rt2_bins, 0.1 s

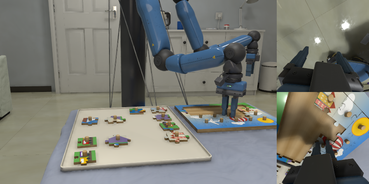R 516 -314 27, 0 0 -100, 100 -9 0, 21. L 473 428 72, 0 0 -100, 0 -100 0, 94. Base. Camera 698 -1242 322, -52 82 -24, 85 53 0

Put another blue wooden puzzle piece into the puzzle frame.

0 128 127 133 128 128 113 91 128 128 128 128 128 128 0 128 128 128
